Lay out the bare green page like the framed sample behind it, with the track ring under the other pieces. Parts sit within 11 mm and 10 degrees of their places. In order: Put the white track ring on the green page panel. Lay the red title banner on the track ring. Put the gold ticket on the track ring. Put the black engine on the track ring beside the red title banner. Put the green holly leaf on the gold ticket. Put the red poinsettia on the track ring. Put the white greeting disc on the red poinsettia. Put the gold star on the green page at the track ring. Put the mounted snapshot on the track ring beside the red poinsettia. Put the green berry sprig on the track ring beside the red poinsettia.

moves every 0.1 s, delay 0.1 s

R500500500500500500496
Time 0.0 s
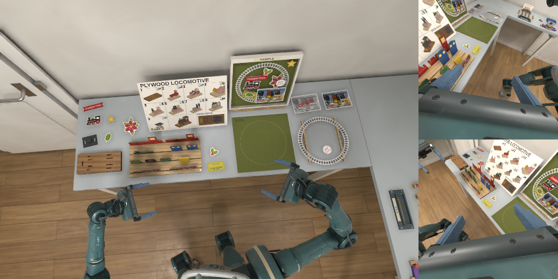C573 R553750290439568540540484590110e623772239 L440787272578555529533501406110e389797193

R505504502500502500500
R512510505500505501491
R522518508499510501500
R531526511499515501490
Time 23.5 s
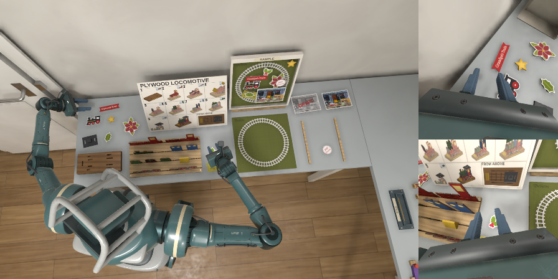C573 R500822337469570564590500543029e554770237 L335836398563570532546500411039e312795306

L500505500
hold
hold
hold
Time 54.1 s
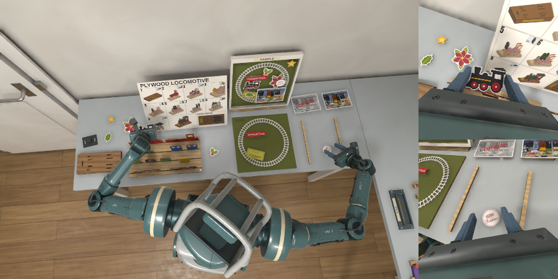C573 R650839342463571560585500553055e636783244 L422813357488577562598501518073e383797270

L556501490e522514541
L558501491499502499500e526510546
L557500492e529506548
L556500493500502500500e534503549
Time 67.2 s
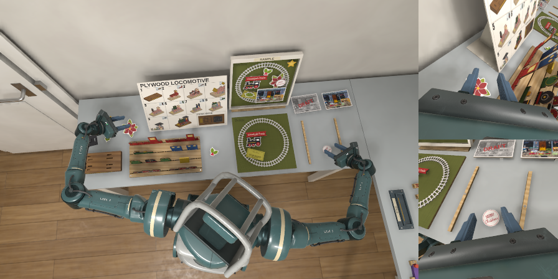C573 R650839342463571560585500553055e636782244 L395817367563563545557500418042e373762271

hold
L500501500500500500494
hold
L500500500500500500494
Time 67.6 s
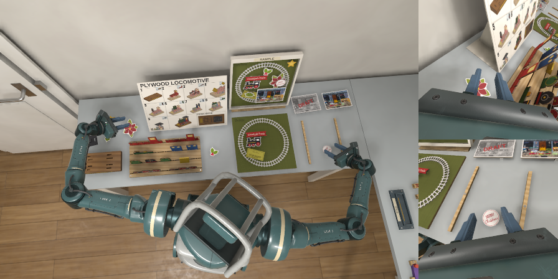C573 R651839342463571560585500553055e636782244 L395817367564563545557500418030e373762272

hold
L500500500500500500494
L500500500500500500508
hold
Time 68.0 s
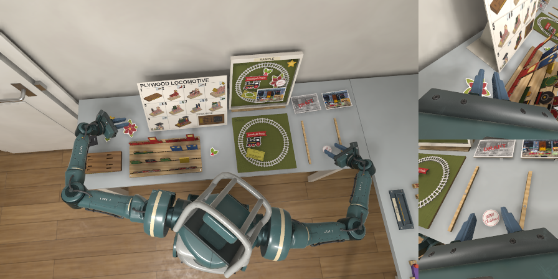C573 R651839342463571560585500553055e636782244 L395817367564563545557500418017e373762272

L500500500
hold
L500500500500500500540
L500500500500500500540
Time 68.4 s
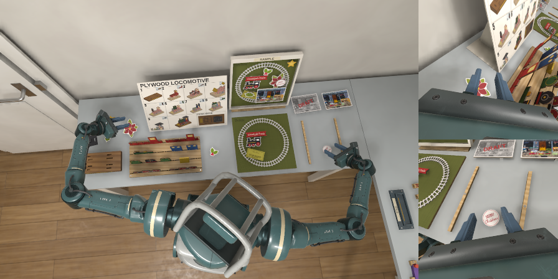C573 R651839342463571560585500553055e636782244 L395817367564563545557500418032e373762272

L500500500500500500540
L500500500500500500540
L500500500500500500534
hold
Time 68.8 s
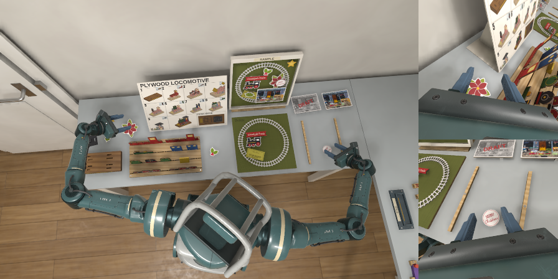C573 R651839342463571560585500553055e636782244 L395817367564563545557500418067e373762272

hold
hold
hold
hold
L500491500500497500496
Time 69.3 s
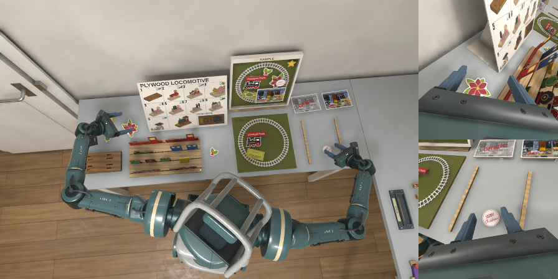C573 R651839342463571560585500553055e636782244 L395817367564563545557500418092e373762272

L498479500500493500500
L493466498499488501494
L486460496498484501494
L473469492498481500494
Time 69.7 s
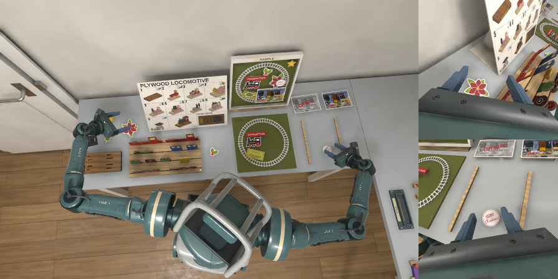C573 R651839342463571560585500553055e636782244 L394809367559564550565500424086e372762266

L462485488499480500494
L457496486498480501494
L458500487498480501494e502503476
L460507488498480501494
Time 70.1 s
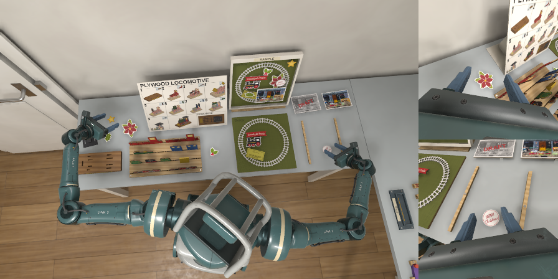C573 R650839342463571560585500553055e636782244 L380801362542566563583499445074e372762255

L465516489499480500494
L474529491498480501494
L484538495498480501494
L492543498498481501494
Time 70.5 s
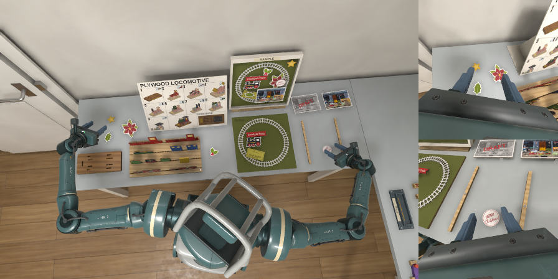C573 R650839342463571560585500553055e636782244 L365807358522568570596499472062e373762247

L495544498498481501494e499491505
L498542499499483501494
L499538500499486500494
L500532500499489500495
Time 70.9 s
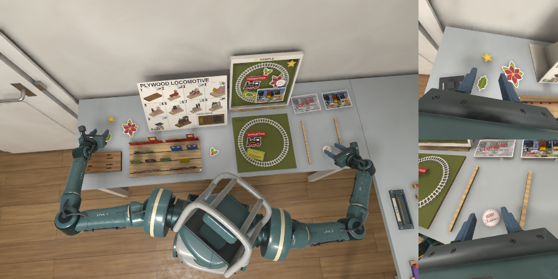C573 R650839342463571560585500553055e636782244 L363825357501570572600500498050e372759249

L500527499499491500500
L500518499500494500500
L499511500500496500500
L499505500
